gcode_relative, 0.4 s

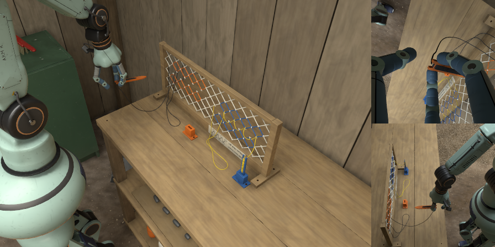R 321 84 1067, 14 -1 -99, 98 -10 14, 30, tips 0 -35 147, 15 7 148, -15 7 149. Base. Camera -58 -832 1742, 44 59 -68, 80 -60 -1

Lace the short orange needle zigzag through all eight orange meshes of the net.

G91 G1 X93.2 Y-1.7 Z-75.1 A-0.3 B-2.7 C-0.1 S14.7
